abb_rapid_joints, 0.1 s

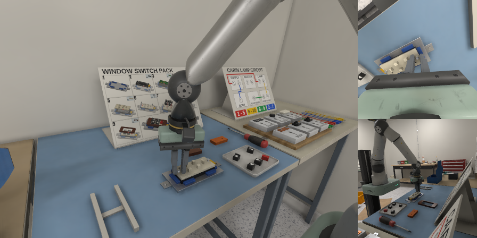R joints 32 37 48 129 -51 35 -104, 424 58 41, 0 0 -100, 37 93 0, 14. Torso joints 557. Camera 91 307 346, 76 -54 -36, -56 -82 6
MoveAbsJ [31.8,37.1,47.6,128.7,-50.5,35.4,-104.0], vmax, fine, tool0;
g_MoveTo 13.7;
Set_torso [556.8];

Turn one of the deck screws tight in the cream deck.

MoveAbsJ [31.8,37.2,47.6,128.7,-50.6,35.5,-104.6], vmax, fine, tool0;
g_MoveTo 0.0;
